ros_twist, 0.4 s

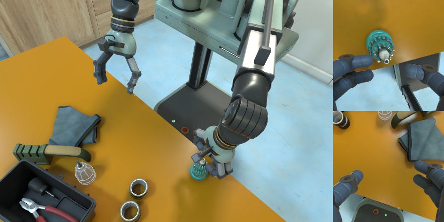R 618 51 193, 40 15 -91, 36 -93 0, 75, tips 0 -47 146, 12 45 147, -12 45 147. L 555 356 83, -5 -19 -98, -23 -95 20, 40, tips 0 29 130, 12 -28 131, -12 -28 131. Camera 846 456 629, -47 -42 -78, -71 71 5

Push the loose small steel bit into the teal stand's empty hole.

right_twist: {linear: {x: 0.000, y: 0.000, z: 0.000}, angular: {x: 0.00, y: 0.00, z: 0.00}}
right_gripper: {position: 0.075}
right_thumb: {thumb_x: 0.000, thumb_y: 0.000, thumb_z: 0.000}
right_index: {index_x: 0.000, index_y: 0.000, index_z: 0.000}
right_middle: {middle_x: 0.000, middle_y: 0.000, middle_z: 0.000}
left_twist: {linear: {x: 0.001, y: 0.000, z: -0.005}, angular: {x: 0.00, y: 0.00, z: 0.00}}
left_gripper: {position: 0.040}
left_thumb: {thumb_x: 0.000, thumb_y: 0.000, thumb_z: 0.000}
left_index: {index_x: 0.000, index_y: 0.000, index_z: 0.000}
left_middle: {middle_x: 0.000, middle_y: 0.000, middle_z: 0.000}
